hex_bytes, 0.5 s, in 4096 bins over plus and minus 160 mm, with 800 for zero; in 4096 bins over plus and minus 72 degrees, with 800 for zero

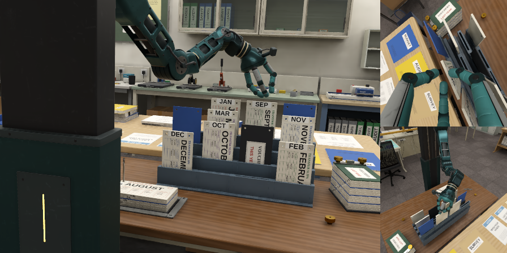R 270 130 1358, 46 89 -5, -85 43 -29, 24, tips 0 -20 153, 18 10 153, -17 10 153. Base. Camera 461, 1 19 98, 100 -4 0

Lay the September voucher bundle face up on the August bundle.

7B789199F7FB7F5809D6D800800800800800800800800800800800800
